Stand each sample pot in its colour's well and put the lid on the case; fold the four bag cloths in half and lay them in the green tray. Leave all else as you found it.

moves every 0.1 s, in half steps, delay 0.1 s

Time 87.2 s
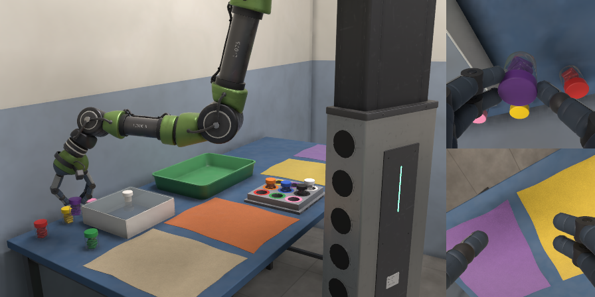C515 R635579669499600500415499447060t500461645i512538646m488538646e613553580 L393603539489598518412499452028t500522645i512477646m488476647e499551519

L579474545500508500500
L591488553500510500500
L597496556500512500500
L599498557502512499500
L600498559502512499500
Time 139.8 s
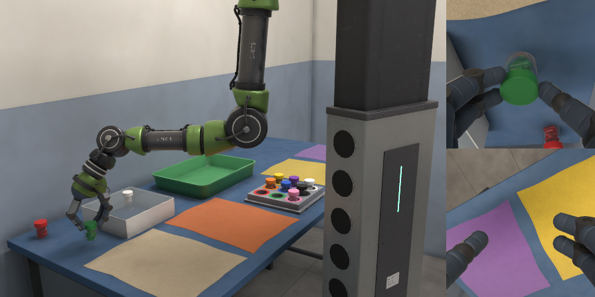C515 R635579669499600500415499447060t500461645i512538646m488538646e613553580 L408613520486598516425500433028t500523645i512479646m488477646e514553516

L523418520500504500500i500508498
L545446541500508500500t500490497m500509498
L566470560500512500500
L581488574500512500500
L586496577500514500500
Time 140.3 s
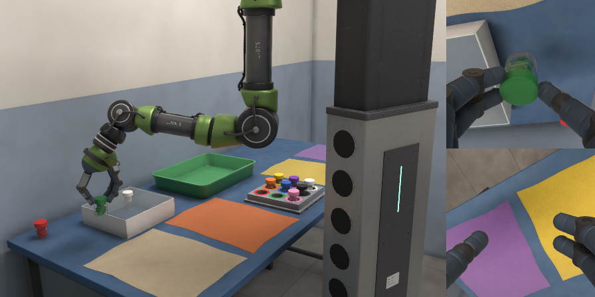C515 R635579669499600500415499447060t500461645i512538646m488538646e613553580 L416602528486598516422499437028t500523645i512479646m488477647e521554515

L588498579502514499500
L586498580502514499500
L586498580502514499500
L586500580502514499500
L588500579502514499500
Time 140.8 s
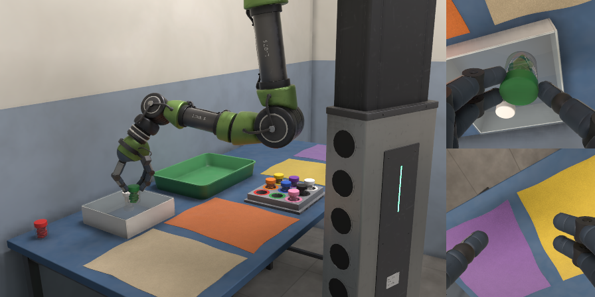C515 R635579669499600500415499447060t500461645i512538646m488538646e613553580 L437601548488598517416499446028t500523645i512479646m488477647e535552507

L588500579502514499500
L586498580502514499500
L586498580502514499500
L586498580502516499500
L588500579502516499500
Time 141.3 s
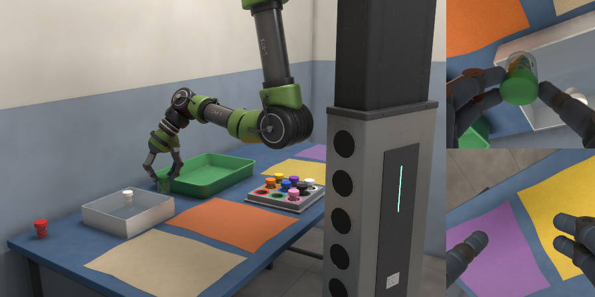C515 R635579669499600500415499447060t500461645i512538646m488538646e613553580 L456600565490598518410499456028t500523645i512479646m488477647e534551498

L588500573500518497500
L592500565500522497500
L594500548500528497500
L599502532502536499500
L600502520502540499500
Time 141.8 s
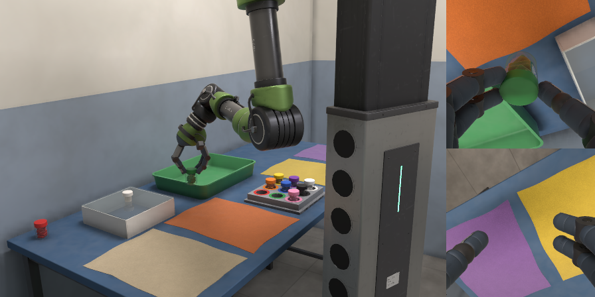C515 R635579669499600500415499447060t500461645i512538646m488538646e613553580 L476599578493598520404499473028t500523645i512479646m488477647e528550492

L602502516502544499500
L601502515500544497500
L602504513500544497500
L604502515500544497500
L604502515500544497500
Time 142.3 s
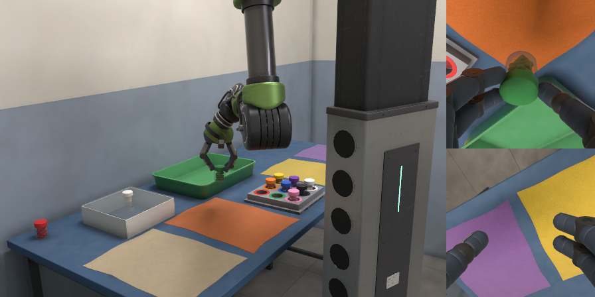C515 R635579669499600500415499447060t500461645i512538646m488538646e613553580 L497599581499598521400499502028t500523645i512479646m488477647e522548484

L602502513500544497500
L602504513500544497500
L604504515500546497500
L604504515500546497500
L602504516502544499500
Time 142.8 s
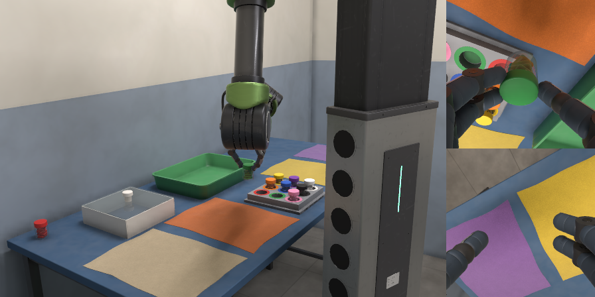C515 R635579669499600500415499447060t500461645i512538646m488538646e613553580 L521600585507598519407499538028t500523645i512479646m488477647e510548484

L598508514500542500500
L582522514499534498500
L563540512499524498500
L540554509500514497500
L525560506
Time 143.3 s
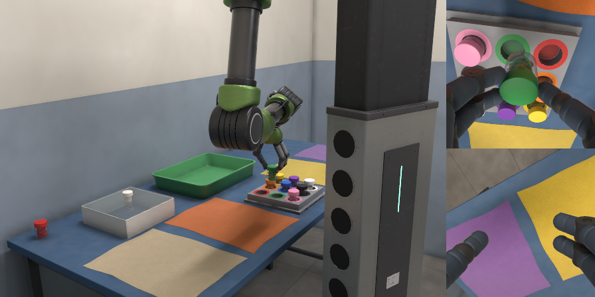C515 R635579669499600500415499447060t500461645i512538646m488538646e613553580 L537604587511598517418499557028t500523645i512479646m488477647e507549491

L514554504t500491498i500509498m500510497
L510544503
L506528501
L502514499
hold
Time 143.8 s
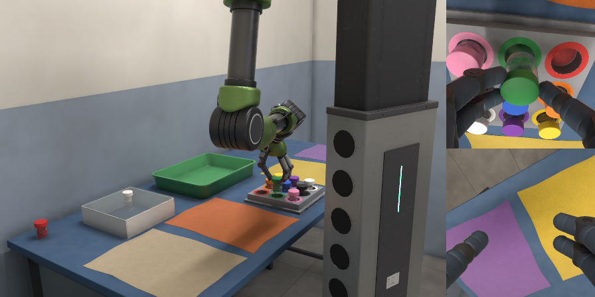C515 R635579669499600500415499447060t500461645i512538646m488538646e613553580 L540613588512598517419500559028t500524645i512479646m488478646e507550493

hold
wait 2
L502506499500502500500
L502510496
L502512496498502501500
L500512497
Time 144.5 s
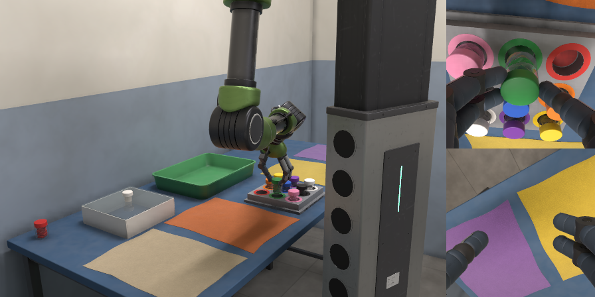C515 R635579669499600500415499447060t500461645i512538646m488538646e613553580 L540614588512598517419500559028t500524645i512480646m488478646e507550493

L502512499
L500514500
L500514500
L499514498
L500514497
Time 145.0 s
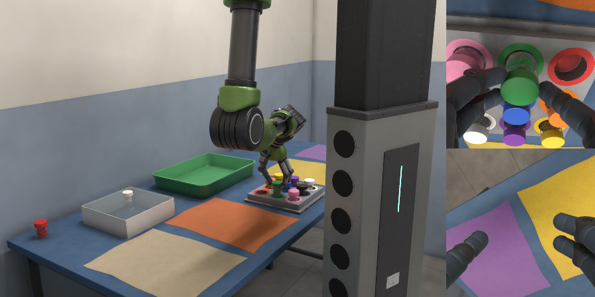C515 R635579669499600500415499447060t500461645i512538646m488538646e613553580 L540617588512598516420500559028t500524645i512480646m488478646e507550493

L500514497
L500514500
L500514500
L500514500
L500512500
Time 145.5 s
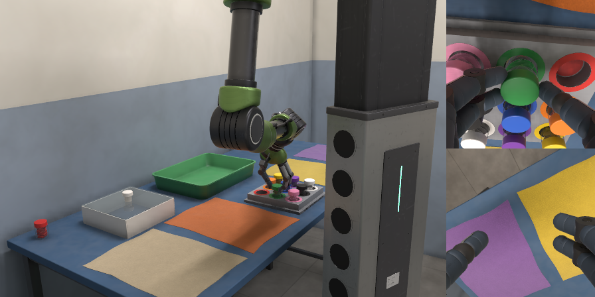C515 R635579669499600500415499447060t500461645i512538646m488538646e613553580 L540620588512598516420500559028t500524645i512480646m488478646e507550494

L500510500
L500508500
L500508497
hold
L500506497
L500502500m500508498
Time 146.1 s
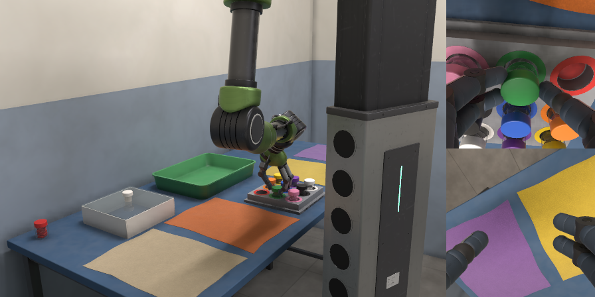C515 R635579669499600500415499447060t500461645i512538646m488538646e613553580 L540621588512598517420500559028t500524645i512480646m488478646e507550494

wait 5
L500502497t500495499i500504499m500504499
Lt500501500i500501500m500501500
Lt500501500i500498500m500498500
Lt500502500i500497500m500497500
Lt500503500i500496500m500496500
Lt500503500i500496500m500496500
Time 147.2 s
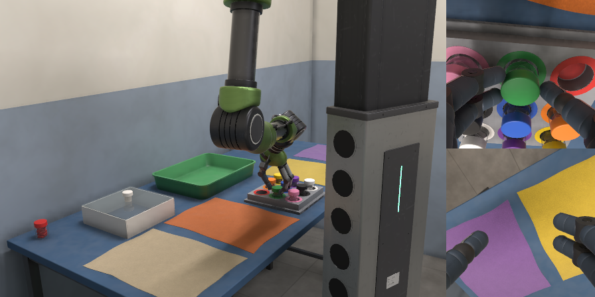C515 R635579669499600500415499447060t500461645i512538646m488538646e613553580 L540621588512598516420500559033t500527646i512477646m488476646e507550494

L500502500i500496500
Li500497500
Lm500499500
hold
Li500499500
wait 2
L500484500
L500464500
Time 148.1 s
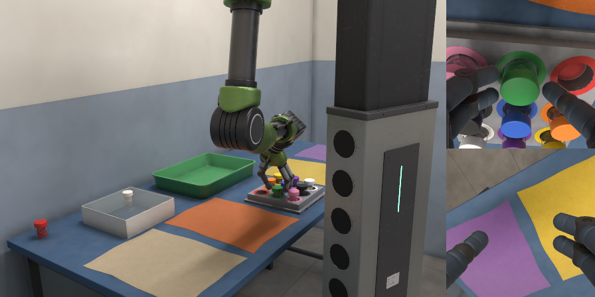C515 R635579669499600500415499447060t500461645i512538646m488538646e613553580 L540620588512598516420500559040t500529646i512472647m488472647e507550494

L499438498
L492422496500498500500
L469428494500490500500
L443446489500482500500
L415470486500474500500
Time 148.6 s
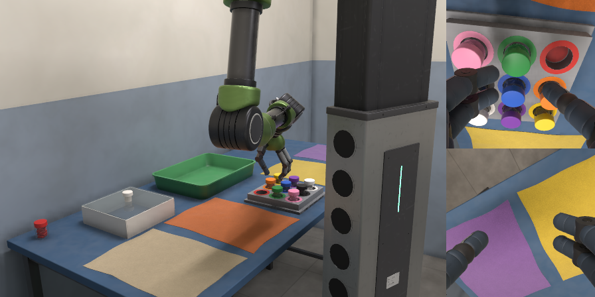C515 R635579669499600500415499447060t500461645i512538646m488538646e613553580 L536606587511598517417500555040t500529646i512472647m488472647e507549490

L398486484500468500500
L388496481500464500500
L385498481501464502500
L385498481501464502500
L385498481501464502500
